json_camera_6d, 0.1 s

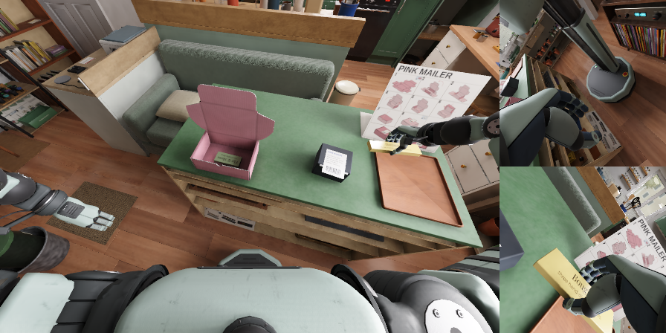R 502 -71 591, 0 54 84, 15 -83 53, 37, tips 13 13 104, 18 62 106, 4 62 105, -10 62 102. L -468 175 510, -17 49 85, -95 -31 -1, 36, tips 13 -15 104, 17 -64 105, 3 -64 105, -11 -64 102. Base. Head 0 57. Camera 1441, 0 -54 -84
{"right": {"position": [0.502, -0.071, 0.591], "rotation": [-0.988, -0.130, 0.085, 0.155, -0.832, 0.533], "gripper": 0.037, "thumb": [0.013, 0.013, 0.104], "index": [0.018, 0.062, 0.106], "middle": [0.004, 0.062, 0.105], "ring": [-0.010, 0.062, 0.102]}, "left": {"position": [-0.468, 0.175, 0.510], "rotation": [-0.258, 0.813, -0.522, -0.950, -0.311, -0.014], "gripper": 0.036, "thumb": [0.013, -0.015, 0.104], "index": [0.017, -0.064, 0.105], "middle": [0.003, -0.064, 0.105], "ring": [-0.011, -0.064, 0.102]}, "base": [0.000, 0.000, 0.000], "head": [-0.002, 0.999]}

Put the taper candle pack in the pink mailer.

{"right": {"position": [0.437, -0.065, 0.585], "rotation": [-0.992, -0.112, 0.067, 0.130, -0.834, 0.537], "gripper": 0.022, "thumb": [0.014, 0.036, 0.099], "index": [0.017, 0.048, 0.103], "middle": [0.004, 0.056, 0.104], "ring": [-0.011, 0.059, 0.101]}, "left": {"position": [-0.468, 0.175, 0.510], "rotation": [-0.258, 0.813, -0.522, -0.950, -0.311, -0.013], "gripper": 0.036, "thumb": [0.013, -0.015, 0.104], "index": [0.017, -0.064, 0.105], "middle": [0.004, -0.064, 0.105], "ring": [-0.011, -0.064, 0.103]}, "base": [0.000, 0.000, 0.000], "head": [-0.002, 0.998]}
